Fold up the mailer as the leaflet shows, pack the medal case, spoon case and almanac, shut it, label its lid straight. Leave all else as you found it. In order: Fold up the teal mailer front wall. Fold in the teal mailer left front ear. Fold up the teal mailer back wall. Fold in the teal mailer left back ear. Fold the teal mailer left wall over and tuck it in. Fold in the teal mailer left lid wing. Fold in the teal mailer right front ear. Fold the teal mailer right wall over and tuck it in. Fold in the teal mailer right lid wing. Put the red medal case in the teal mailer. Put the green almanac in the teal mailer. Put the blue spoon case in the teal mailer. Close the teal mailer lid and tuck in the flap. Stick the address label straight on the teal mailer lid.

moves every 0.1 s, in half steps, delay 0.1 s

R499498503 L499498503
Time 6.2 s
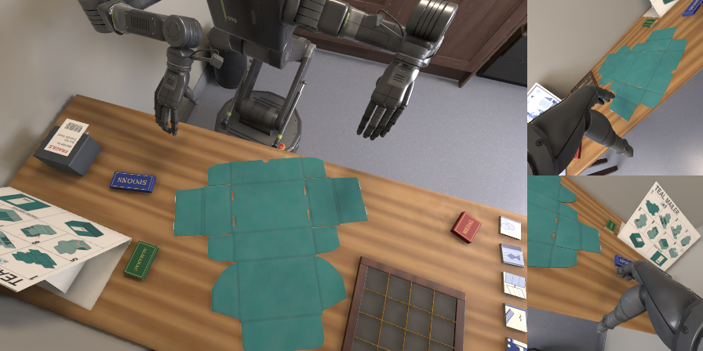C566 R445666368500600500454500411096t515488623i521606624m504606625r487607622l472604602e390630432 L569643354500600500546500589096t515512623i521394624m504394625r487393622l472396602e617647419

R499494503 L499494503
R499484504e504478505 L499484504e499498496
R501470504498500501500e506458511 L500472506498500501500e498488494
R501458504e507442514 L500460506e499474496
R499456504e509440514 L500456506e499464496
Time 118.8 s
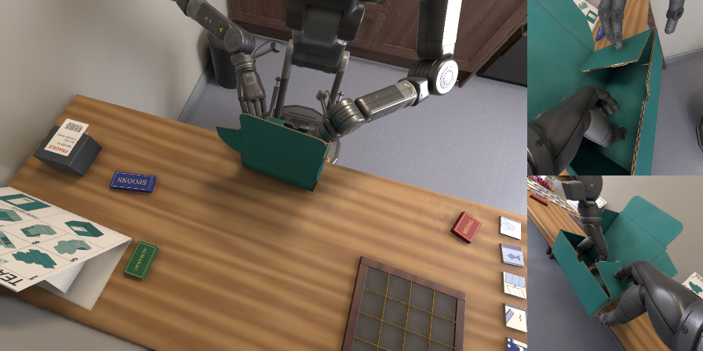C566 R500676373513591461524459412077t515502625i520593626m504595625r488596621l472596606e434637470 L528692347500600500595500531035t516480624i521431624m504429625r487427622l473425609e619647389

R496508461515468512500t501515499i500492500m500494500
R496506461509468512500t500492499i500503499m500498500r500497500l500496502 Lt500492500i500500501
R496504461502468510500m500499500r500496500 Lt500491499i500501500
R496504459495468510500t500490499i500504499m500497500r500495500l500496502 Lt500490499m500501500
R496504461495470510500t500498499i500499500m500496500 Lt500491499
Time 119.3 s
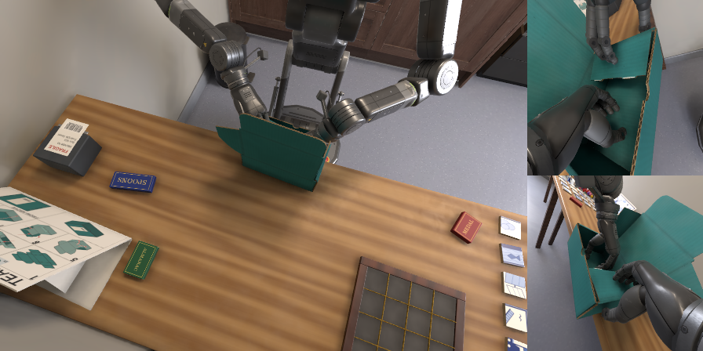C566 R499677365512596473553471420067t515508625i521588625m504590625r488591621l472592608e427624451 L528692347500600500595500531035t516480624i521431625m504429625r487427622l473425609e620647389

R497504467496474512500t500502500i500497500r500497500
R496506478497478514500t500503500m500499500r500496500l500497500 Lt500492500m500500501
R498512490499484515500t500512500i500494500m500497500r500494500l500495500 Lt500493500i500500501
R500514494500486517500t501523498i500488500m500494500
R501516496500488517500t501526496i500485499m500492499r500495500l500496500 Lt500494500m500499500
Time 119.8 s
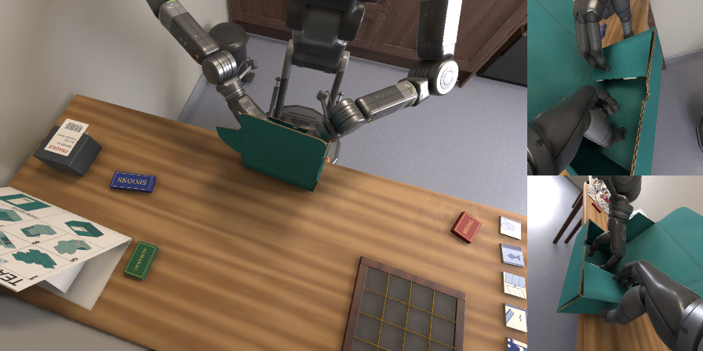C566 R498679358507596472572476435061t515510624i521585625m504586625r488584621l472586609e426615441 L528692347500600500595500531034t516480624i521431625m504430625r487427622l473425609e620647389

R501514496500488517500t501516497i500489499r500496500l500496500 Lt500495500i500498500m500498500
R502516495500488517500t500518497i500488499m500493500r500496500l500495500 Lt500496500
R504518492497488516500t500518497i500488498m500493500r500493500l500493500 Lt500497500i500497500
R502520493497488516500t500519496i500488498m500494499r500493500l500493500e505494483 Lm500499500
R501518496497488514500t502521495i500489498m500494499r500493500l500494500 Lt500495500
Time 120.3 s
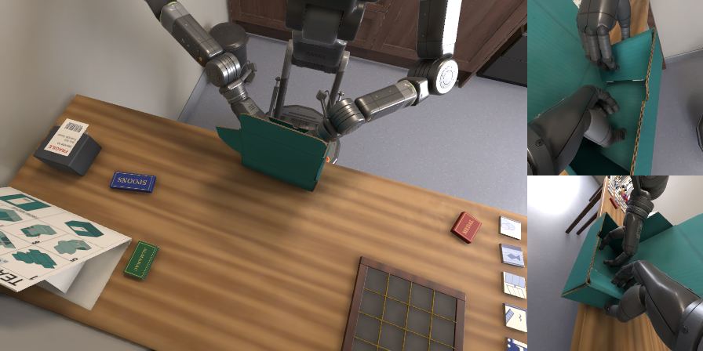C566 R497682358495596471581487443037t515522623i521574625m504575624r488577621l472578609e427613436 L528692347500600500595500531035t515481624i521431625m504429625r487427622l473425609e619647389

R501520497497488514500t502521494i500489498m500495499r500495500l500495500 Lt500493499i500500501
R503522497497488514500t502521495i500490498m500496500r500496500 Lt500491499m500501500
R503524497496490512500t502520495i500490498m500496500r500497500l500497500 Li500501500
R504526499498490511500t503519495
R502530499498492511500t503520494i500491499m500496500r500497500l500496500 Lt500491500i500499500
